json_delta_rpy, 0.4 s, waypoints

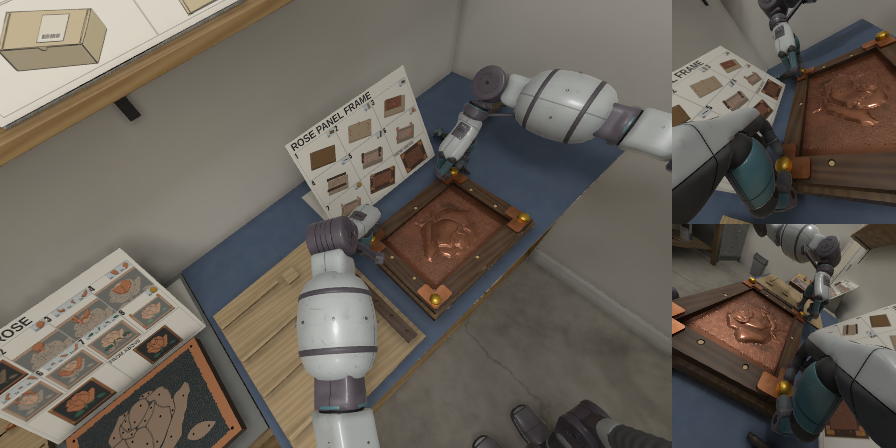R 756 -186 844, -1 5 -100, -10 99 5, 13, tips 24 33 134, 26 78 135, 9 54 93. L 714 137 847, 3 -4 -100, -59 80 -5, 14, tips 24 -34 134, 26 -83 136, 8 -54 93. Base. Camera 341 328 1607, 52 -16 -84, -52 -84 -16

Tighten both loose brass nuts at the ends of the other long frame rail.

{"right": {"position": {"x": -1.1, "y": -3.0, "z": 0.7}, "rotation": {"roll": 0.5, "pitch": 0.2, "yaw": -42.0}, "grip": 0.00, "thumb": {"thumb_x": 1.0, "thumb_y": 7.0, "thumb_z": -2.0}, "index": {"index_x": 1.1, "index_y": -4.6, "index_z": -2.0}, "middle": {"middle_x": 0.0, "middle_y": -0.1, "middle_z": -6.5}}, "left": {"position": {"x": -0.6, "y": -0.7, "z": 0.8}, "rotation": {"roll": 0.1, "pitch": -0.1, "yaw": 0.0}, "thumb": {"thumb_x": 0.6, "thumb_y": 0.3, "thumb_z": -0.1}, "index": {"index_x": 0.0, "index_y": 0.0, "index_z": -0.1}, "middle": {"middle_x": 0.0, "middle_y": 0.0, "middle_z": 0.2}}, "base": {"forward": 0.1, "left": 0.1, "turn_left": 0.0}}
